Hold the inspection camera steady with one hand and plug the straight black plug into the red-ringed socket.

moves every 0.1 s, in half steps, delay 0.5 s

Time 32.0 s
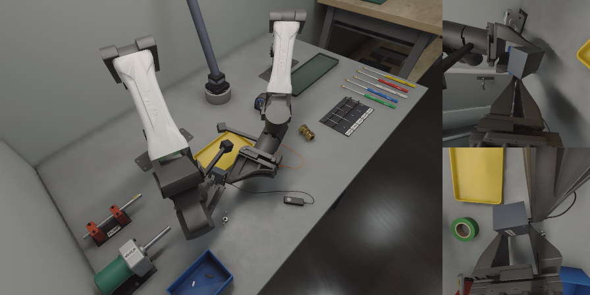C551 R488646336514593533587504451039 L495634333449527418511596525005

R560486442478514472500 L358482606505560512500
R580480421470520464500 L330482635507574515500
R597472406465522455500 L326484640507576515500
R612466393462526447500 L328484638
R616464392
R610466395 L336486635
R584474420471520460500 L349486620507566513500
R556484448480514475500 L371488601505556510500
R528488474489508487500 L413488564502536506500
R506490494496502496500 L460488527500514504500
R496492504500500500500 L496486500498500502500
R491492507502498502500 L525484482496488500500
L529484480496486500500
L523482482496488500500
R498494502498500500500 L504482494496496502500
R502494498 L481482507498504502500
R504494496496500498500 L477482508498506502500
hold
hold
L486484505498504502521
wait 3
L487480507496504502500
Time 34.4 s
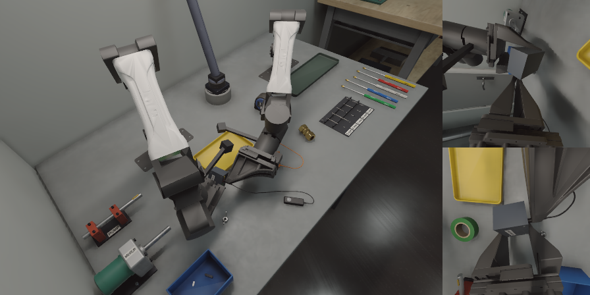C551 R488646336514593534587505452039 L495634333448527419511596525005

L497468518494506502500
L510452533490506501500
L522444554488506501500
R498492498 L535432575
R479488509490502501500 L540418587
R456482521482504503500 L543410597
R424470549477506508500 L549410602
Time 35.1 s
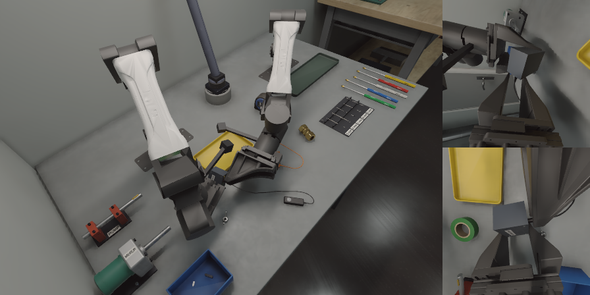C551 R488646336514593534587504452039 L495634333448527419511596525026

R397460569477508512500 L553418604
R383460568475508516500 L554432610492504499500
R375466563477508520500 L554448612498504498500
R368474551480508525500 L545460601
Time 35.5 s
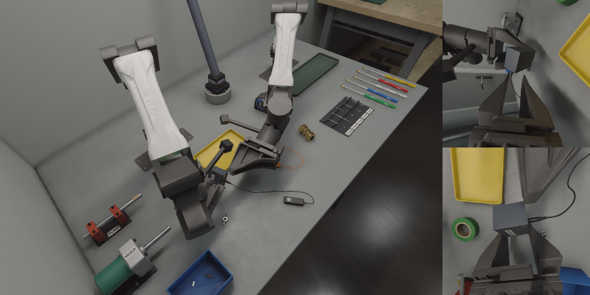C551 R487646336514593534587505452039 L499633341448528419511596526026

R363482533480508527500 L536470585
R359486508476508530500 L522486560
R356490488472506530500
R355492478470504532500
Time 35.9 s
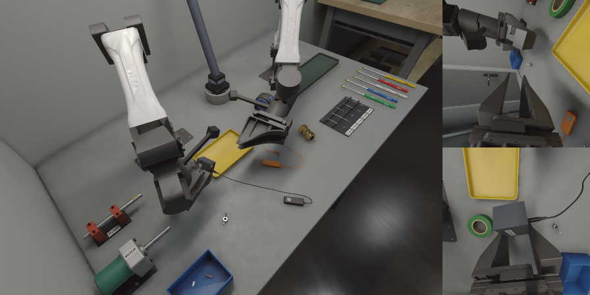C551 R477641342513597521585500447039 L505624355447525419510597524026

R353494476470504534500
R354498472472502534500
R354502468472500534500
R354510466476500534500
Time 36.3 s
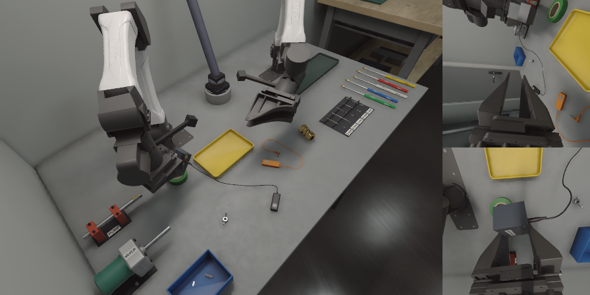C551 R460637346506600507579500439039 L511617367447523418510597521026

R354520462478498535500
R356528460478498533500
R359536456478498533500
R363544452474498534500
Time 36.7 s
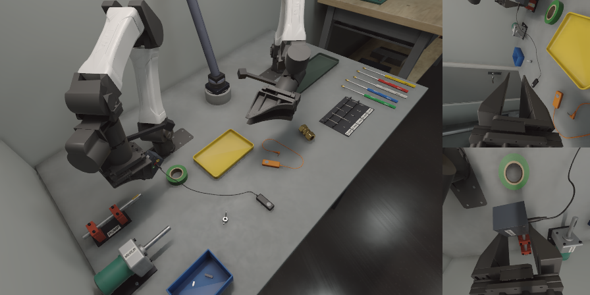C551 R441635342493600493573501432039 L511617369447525419511597522026

R369548451469500538500
R381552452467500540500
R391556452469500542500
R409560456471500538500
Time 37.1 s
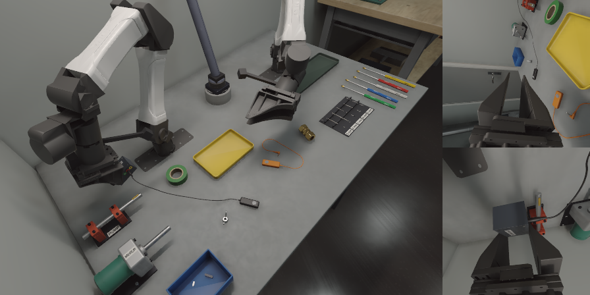C551 R422636339480597484569502427039 L511617369447525419511597522026

R425560459476500532500
R440554464
R452544471
R462532475
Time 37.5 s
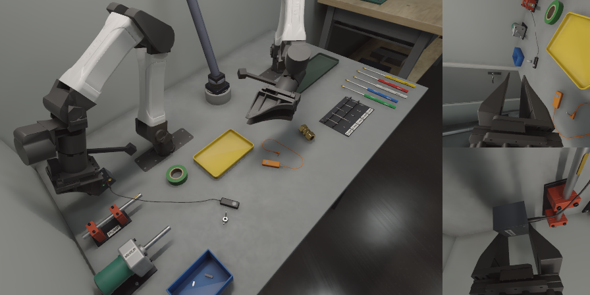C551 R406644335467591476566504425039 L511617369447525419511597522026

R471522482
hold
R494522506
hold
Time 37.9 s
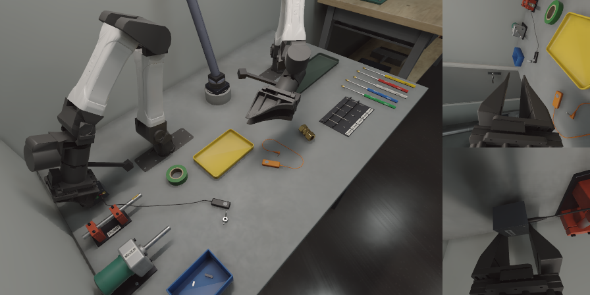C551 R398654332458585469565504424039 L511617369447525419511597522026

hold
R500510504500500500517
R500492498498500502500
R504466502496502504500
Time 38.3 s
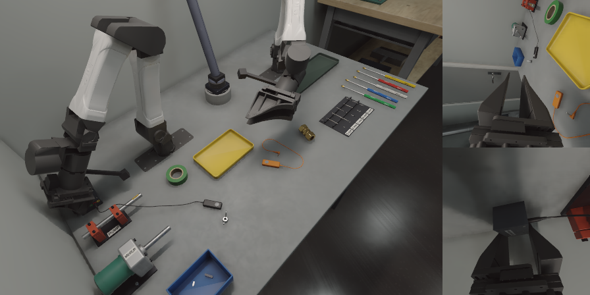C551 R394656328453580463565503424039 L511617369447525419511597522026

R510436505494504506500
R517414513
R523400520
R526398524498504502500
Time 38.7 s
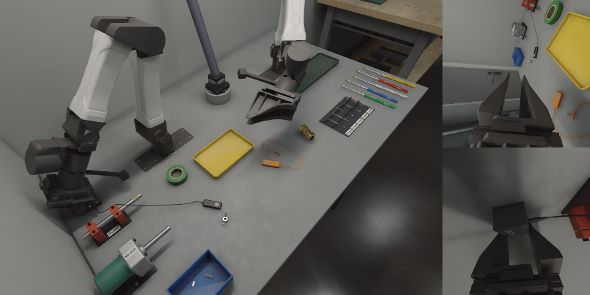C551 R393656328452579462565503424050 L511617369447525419511597523026

R534406530
R532434530
R526462528
hold
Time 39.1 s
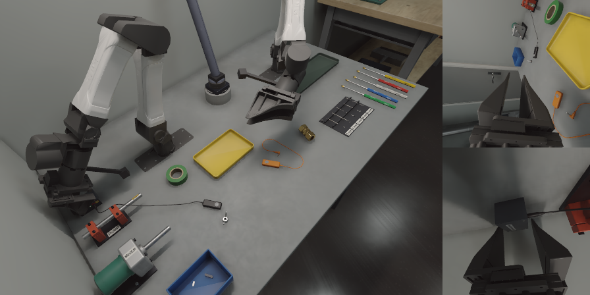C551 R394651328451578461565503424056 L511617369447525419511597523026

hold
hold
hold
hold
